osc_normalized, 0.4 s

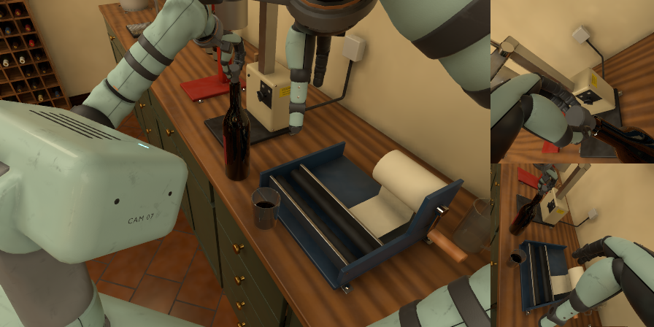R 293 -179 477, 0 0 -100, 100 0 0, 81, tips 13 -10 103, 18 89 104, 3 90 105. L 655 24 322, 17 -4 -98, -95 25 -18, 24, tips 13 -20 104, 18 -57 105, 3 -56 105. Camera -10 -206 646, 72 22 -66, 29 -96 -1

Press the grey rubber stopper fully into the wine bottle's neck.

[-0.002, -0.002, 0.000, 0.000, 0.000, 0.000, -1.00, 0.000, 0.000, 0.000, 0.000, 0.000, 0.000, 0.000, 0.000, 0.000, -0.018, 0.004, -0.027, 0.000, 0.000, 0.000, 0.75, -0.001, 0.027, 0.009, -0.002, -0.015, 0.008, 0.000, 0.000, 0.000]
